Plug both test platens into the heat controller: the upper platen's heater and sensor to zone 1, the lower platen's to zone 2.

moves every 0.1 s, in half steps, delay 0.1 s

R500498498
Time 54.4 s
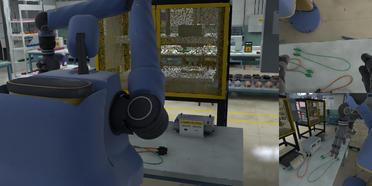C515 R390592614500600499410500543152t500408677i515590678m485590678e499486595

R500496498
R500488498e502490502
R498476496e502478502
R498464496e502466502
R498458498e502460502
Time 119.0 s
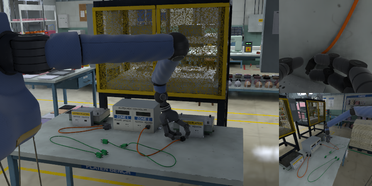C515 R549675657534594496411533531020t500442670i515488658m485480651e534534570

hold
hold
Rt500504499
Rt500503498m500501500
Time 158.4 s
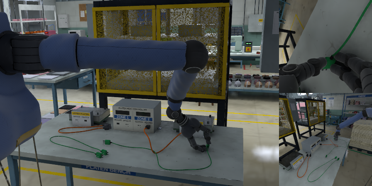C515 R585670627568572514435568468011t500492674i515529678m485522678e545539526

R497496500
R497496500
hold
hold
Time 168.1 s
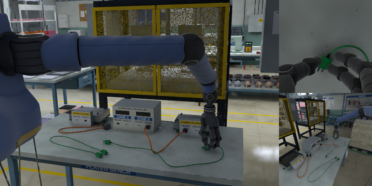C515 R587672625500600499546499411019t500480677i515528678m485515676e543534537

R497498500501500499500
hold
hold
hold
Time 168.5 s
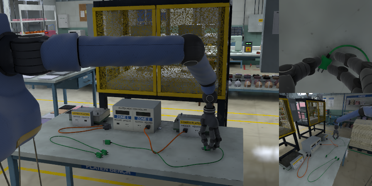C515 R587672625500600499546499411019t500480677i515528678m485515676e543534537

R497502500
R497504500
R499496499
hold
hold
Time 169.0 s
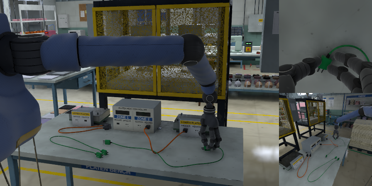C515 R587672625500600499546499411019t500480677i515528678m485515676e543535538

R496496498
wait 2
Rt500505498m500490496
Rt500502500m500496499
Rt500499500i500501500m500501500
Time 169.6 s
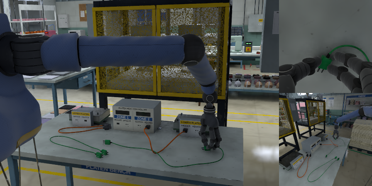C515 R587672625500600499546499411019t500480677i515528678m485515676e544534537

Rt500498500i500503500m500502500
Rt500496500i500504500m500504500
R497498497500500497500t500495500i500505500m500505500
R494496497500500489500t500492499m500510501
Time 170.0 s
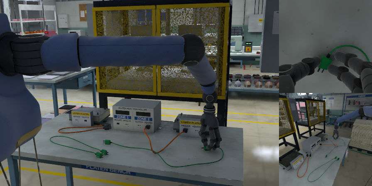C515 R587672625500600499546499411023t500477677i515530678m485516676e544534537

R493494498502502479500t500494499i500501500m500509502
R489492500504504466500t500497499i500497500m500507502
R489492500506504456500i500495500
R487492501507504449500m500502501e504518469
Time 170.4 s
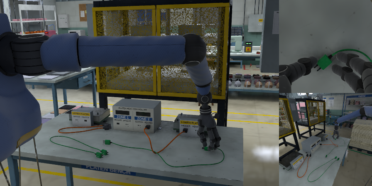C515 R587672625514599500545494411037t500470677i515533678m485526677e544534532

R487492498507506446500
R487494498509506445500m500501500
R487496501509506445500
R487496501509504448500
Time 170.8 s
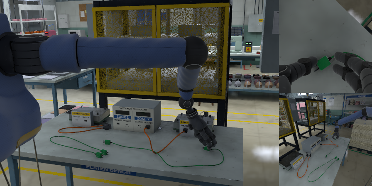C515 R586670625549587504537483409035t500470676i515529678m485528678e544536528

R489496502507504452500
R492496500505504462500
R493496501505502473500
R494496500502502484500e498522518
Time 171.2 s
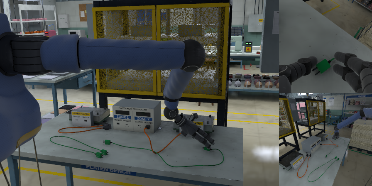C515 R585670626574567506528478407035t500470676i515528678m485528678e544540535

hold
R497498497500500497500
hold
hold
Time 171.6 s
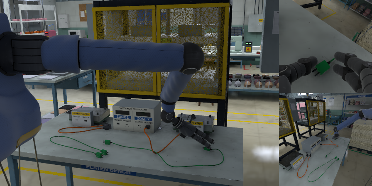C515 R585669626578562507526477406035t500470676i515528678m485528678e543542537

R497496500500510500500
R497496500500518500500
R496498504497528500500
R498498504497536500500
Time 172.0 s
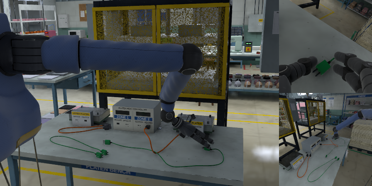C515 R584670626579562502521477405035t500470676i515528678m485528678e542544542

R496496507497540500500e470522608
R496498504497542500500e464502619
R496496504497542500500e457476632
R497494506497540500500e449466633
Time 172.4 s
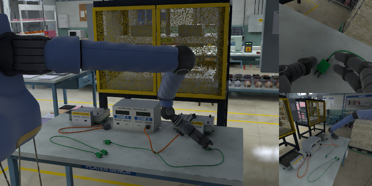C515 R585670626576562481496476403035t500470676i515528678m485528678e538546561

R498490504497534500500e453472610
R497492503497528500500e461488581
R499494499499518501500e476500547
R499494499
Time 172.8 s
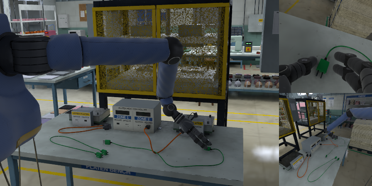C515 R584670626570561463473475407035t500470676i515528678m485528678e529540582

hold
hold
hold
R497500500
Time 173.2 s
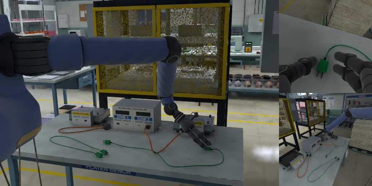C515 R585670626568562461470475408035t500470676i515528678m485528678e528539584

R497502500
R499504499
R497506497
R497506497
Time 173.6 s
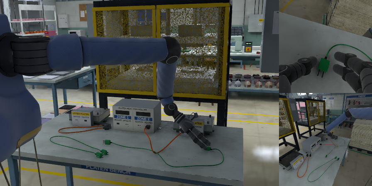C515 R585671627568562461470475408035t500470676i515528678m485528678e528540584

R496506498
R496504498
R497496497
hold
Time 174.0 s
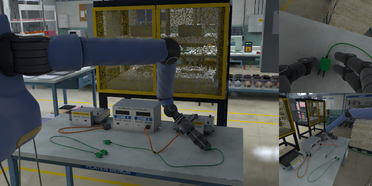C515 R584672627568562461470475408034t500471676i515528678m485528678e527541585

hold
hold
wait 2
Ri500494500m500495500
Ri500482495m500483495
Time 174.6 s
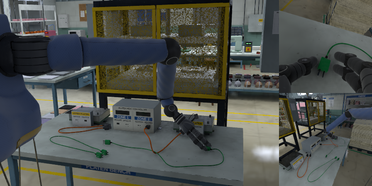C515 R585672627568562461470475408035t500471676i515528678m485528678e528541585

Ri500482494m500482494
Rt500505500i500482493m500482493
Rt500517498i500483492m500485494
Ri500484491m500484492
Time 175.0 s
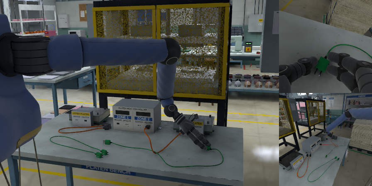C515 R585672627568562461470475408020t500471676i515513674m485513674e528541585

Ri500484490m500483491
Rt500512497i500485489m500481490
Ri500486489
Ri500487488
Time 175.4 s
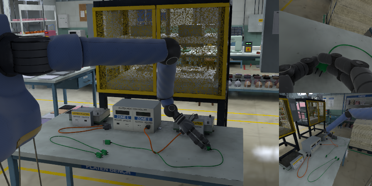C515 R585672627568562461470475408005t500475678i515491662m485513674e528541585

Ri500490490
Ri500493491
R496492498
R496472498
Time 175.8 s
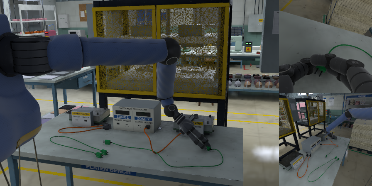C515 R585672627568562461470475408000t500474678i515481652m485513674e528541585

R499448499500502500500e500466503
R500428500503510506500e497444508
R499424501507520510500i500495492e494436508
R501442501511532517500e496460507
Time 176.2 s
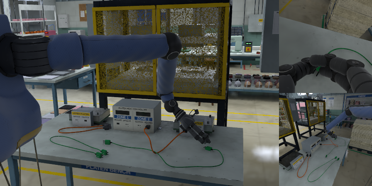C515 R585664626566563459468475409000t500481676i515481650m485496665e528533584

R503474500508526514500e496490507
R501492499i500495491e495506510
Re495510510
Ri500495491
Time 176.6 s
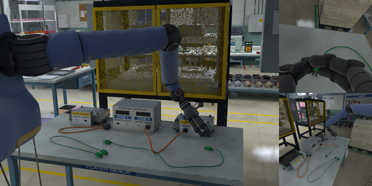C515 R585657626554570454456476413000t500483676i515480647m485495665e528526584

Rt500490499i500496492m500510507
Ri500496492m500517509
Rt500491499i500497492m500517508
Rt500498498i500499493m500518507
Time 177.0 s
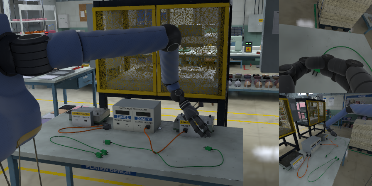C515 R585657626554570454456476413000t500477675i515476638m485503670e528526584

Rt500501498i500500494m500517506
Rt500502497i500500494m500516504
Rt500503497i500500494
Rt500503497
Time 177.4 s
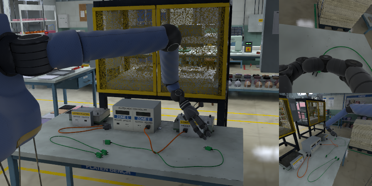C515 R585657626554570454456476413002t500475673i515475630m485524678e528526584

Rt500504497
hold
hold
R496508498497494497500
R496518498497490494500
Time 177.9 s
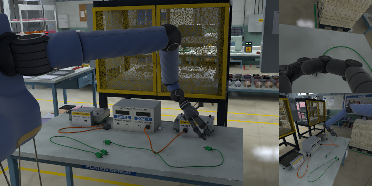C515 R585657626554570454456476413000t500480669i515475626m485529678e528526584

R496524498496488493500
R496522498496488493500
R494524497496486493500
R493522498496486493500
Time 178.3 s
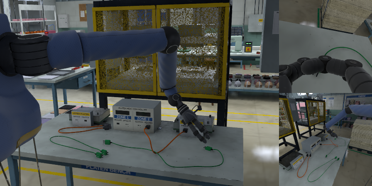C515 R585662627560567456462475411000t500480669i515475626m485529678e527529586

R496520498497488491500
R496518498499490493500
R496512498499492496500
R496502498
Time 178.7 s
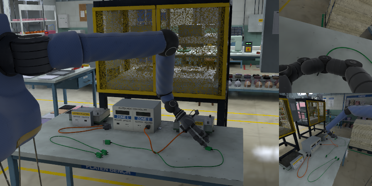C515 R585667627567562460469475408000t500480669i515475626m485529678e526532588

hold
hold
hold
hold
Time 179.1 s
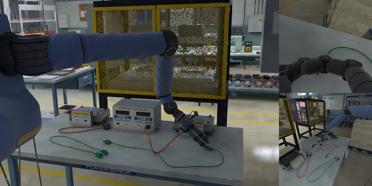C515 R584668627568562461470475408000t500480669i515475626m485529678e526532588

R499490499t500452508i500544549m500499500
R499484499t500456508i500553552
R499482499t500463505
R496484498t500485499
R496488498t500492500
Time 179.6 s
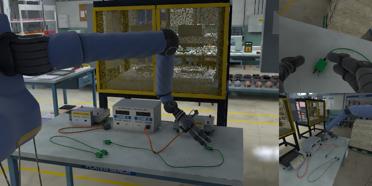C515 R585666627568562461470475408062t500439677i515519675m485528678e526531588

Rt500497499
Rt500508499
Rt500517500
Rt500517500
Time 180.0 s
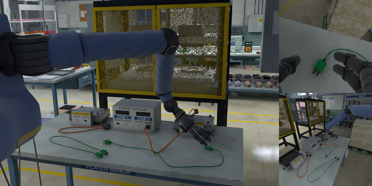C515 R585665627568562461470475408072t500434677i515528678m485528678e526531587

Rt500513500
Rt500512500
Rt500512500
Rt500512500
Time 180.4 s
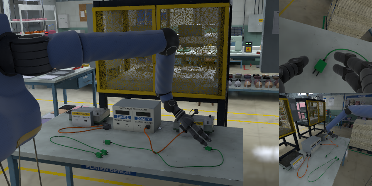C515 R585665627568562461470475408053t500452677i515528678m485528678e526531587

Rt500512500
Rt500502500i500499500m500498500
Rt500509497i500493498m500492498
Rt500507500i500490500m500501500
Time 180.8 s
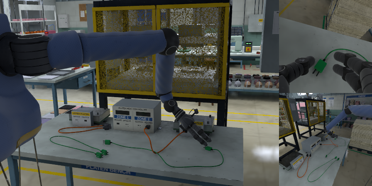C515 R585665627568562461470475408040t500465677i515528678m485528678e526531587

Ri500482493m500502500
Ri500482493
Ri500483492
Ri500484491
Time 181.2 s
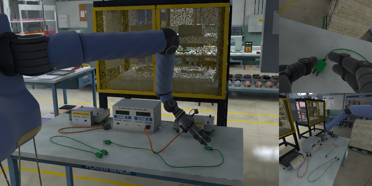C515 R585665627568562461470475408026t500472676i515514674m485527678e526531587

Ri500484491
Ri500485490
Ri500486489
Ri500486489
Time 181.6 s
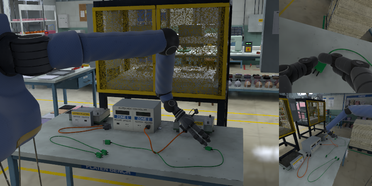C515 R585665627568562461470475408015t500472677i515492662m485528678e526531587

Ri500489489
Ri500493491
Ri500496493
Ri500497493
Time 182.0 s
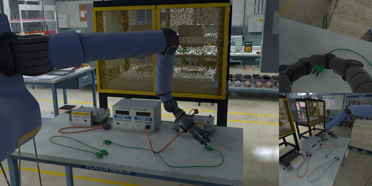C515 R585665627568562461470475408009t500472677i515480652m485528678e526531587

R499496499500502500500i500497493
R500500500500506500500i500497493
R501502501501510501500i500497493
R503504500501512501500t500502499i500498493
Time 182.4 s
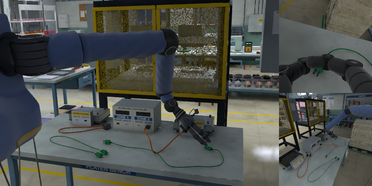C515 R585666627567562459468475409007t500472677i515476642m485528678e526531588

R503504500501512501500t500503498i500499494
R503504500501512501500t500504497i500499494
R503504500503512500500t500504497i500500494
R503506500503512500500t500504497i500500494
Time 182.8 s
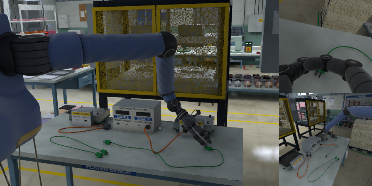C515 R586667627562563454460475412003t500476674i515475635m485528678e524534590

R504506502501510501500t500503497i500500494
R504504502501510501500t500503497i500500494
R503502500500510500500t500503497
R499500499500508500500
